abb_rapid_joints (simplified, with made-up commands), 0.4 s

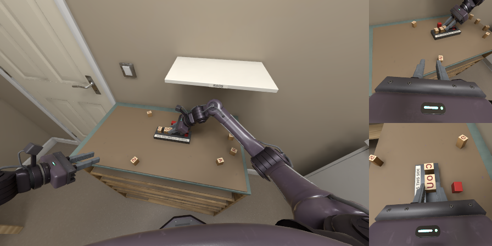R joints 45 19 -40 74 -67 -15 -144, 586 28 936, 19 70 -69, 96 -27 0, 27. L joints 17 130 -65 136 18 19 -101, 383 319 1047, 63 -52 -58, -64 -77 0, 29. Torso joints 769. Base. Camera 134 -6 1480, 67 -6 -74, -9 -100 0
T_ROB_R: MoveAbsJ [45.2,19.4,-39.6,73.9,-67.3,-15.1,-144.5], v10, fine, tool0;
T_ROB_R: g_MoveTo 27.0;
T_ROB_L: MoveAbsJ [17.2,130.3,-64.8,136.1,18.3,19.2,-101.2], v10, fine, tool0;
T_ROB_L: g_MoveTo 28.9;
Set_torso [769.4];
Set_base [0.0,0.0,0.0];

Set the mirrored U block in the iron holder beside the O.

T_ROB_R: MoveAbsJ [46.2,17.2,-41.0,71.4,-65.9,-15.5,-145.1], v50, fine, tool0;
T_ROB_R: g_MoveTo 22.1;
Set_base [0.0,0.1,0.0];
